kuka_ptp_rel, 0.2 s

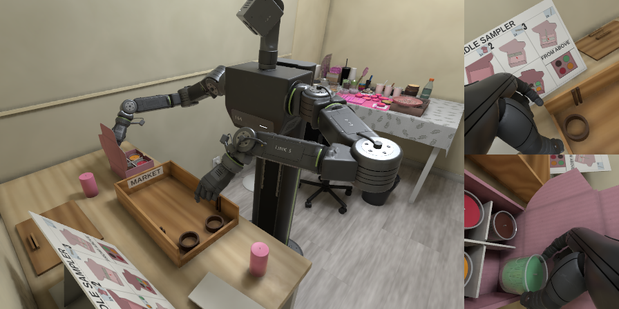R joints -27 60 31 93 90 -56 -78, 419 -542 114, 32 -28 -91, 66 75 0, 31, tips 13 9 104, 13 67 105, 5 38 52, -8 36 47, -18 35 43. L joints 83 54 -94 136 44 -66 94, 436 84 211, -2 -30 -95, -100 6 0, 34, tips 13 -7 104, 13 -71 105, 5 -36 62, -8 -34 55, -18 -33 50. Torso joints 744. Base. Camera 815 512 682, -65 -57 -51, -67 75 1

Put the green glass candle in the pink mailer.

R: PTP_REL {A1 1.50, A2 -1.03, A3 -3.22, A4 -2.21, A5 0.35, A6 1.73, A7 -2.93}
R: GRIP(15.6)
L: PTP_REL {A1 -0.03, A2 -0.01, A3 -0.02, A4 -0.01, A5 -0.05, A6 0.01, A7 0.02}
L: GRIP(34.0)
